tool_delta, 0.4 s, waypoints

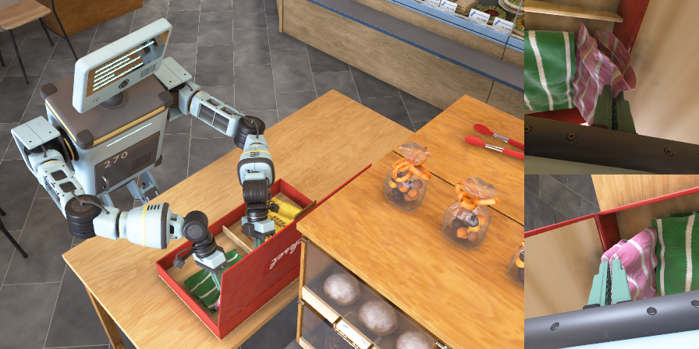R -147 1274 854, 29 89 -36, -60 46 65, 4. L -32 1275 963, 6 85 -52, 61 -44 -66, 3. Base. Camera 1433, -1 69 72, 100 2 0

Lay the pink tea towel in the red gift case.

R501631508484500500499 L502369509515500495499 B500500500
